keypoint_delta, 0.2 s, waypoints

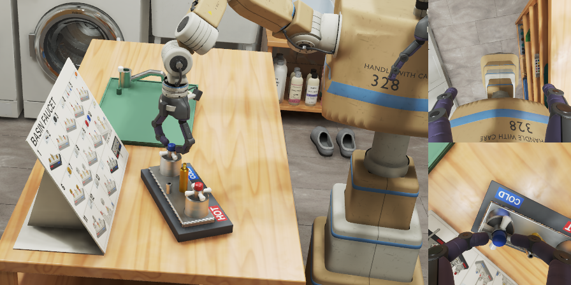R -37 849 1486, 0 100 -1, 71 0 -71, 28, tips 0 -22 130, 0 22 131. L 529 623 1490, 0 100 0, -99 0 13, 126, tips 0 75 146, 0 -74 147. Base. Camera 1810, 4 48 87, 100 -8 0

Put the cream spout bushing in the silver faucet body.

R500490500489500511511500489t500491500i500509500 L500500500500500499500501499 B499500500
